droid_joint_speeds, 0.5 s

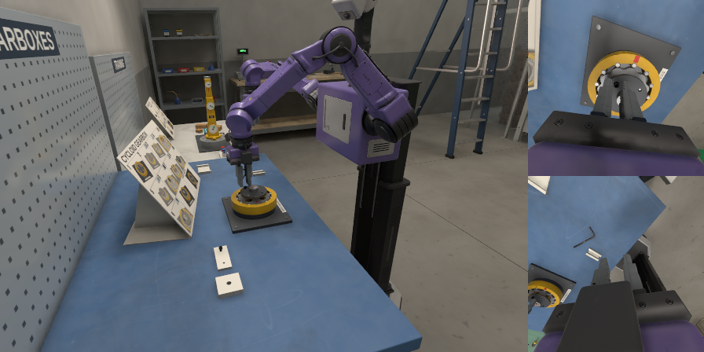R joints 147 69 53 127 77 114 -120, 380 -260 202, 0 0 -100, -71 -71 0, 26. L joints 146 -10 12 94 18 -59 125, 520 116 104, 0 0 -100, -100 -9 0, 17. Torso joints 718. Base. Camera 702 979 514, -25 -88 -41, -96 29 -3

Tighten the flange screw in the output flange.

[0.00, 0.00, 0.00, 0.00, 0.00, 0.00, 0.00, 0.73, -0.02, -0.09, -0.07, 0.02, 0.14, 0.05, 0.32, 0.82, 0.000, 0.000, 0.000, 0.000]
